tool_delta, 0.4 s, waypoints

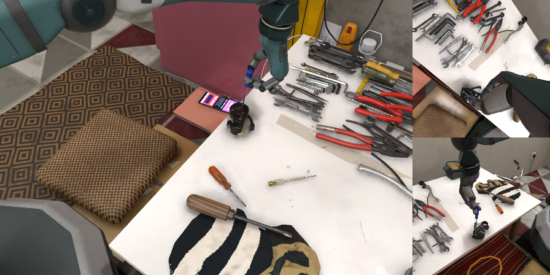R 97 544 639, -58 76 31, 58 64 -50, 0, tips 28 42 123, 18 60 107, 4 48 120. Camera 1086, 0 76 64, 100 0 0

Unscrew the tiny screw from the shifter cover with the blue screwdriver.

R499505499497484470500t493503499i500500500m500499499
